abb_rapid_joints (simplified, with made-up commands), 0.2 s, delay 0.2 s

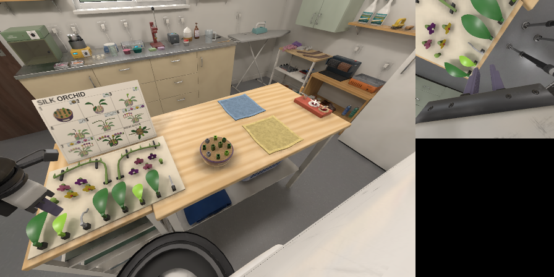R joints -101 108 82 117 70 90 27, 558 264 191, -2 0 -100, -70 -71 2, 24. Torso joints 663. Base. Camera 242 -36 606, 62 -31 -72, -45 -89 0
MoveAbsJ [-101.0,108.1,81.7,117.4,69.7,90.0,27.2], v10, fine, tool0;
g_MoveTo 23.6;
Set_torso [663.4];
Set_base [0.0,0.0,0.0];

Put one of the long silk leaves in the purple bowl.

MoveAbsJ [-101.9,105.5,91.0,107.1,75.0,85.8,1.5], v300, fine, tool0;
Set_base [0.0,0.2,0.0];
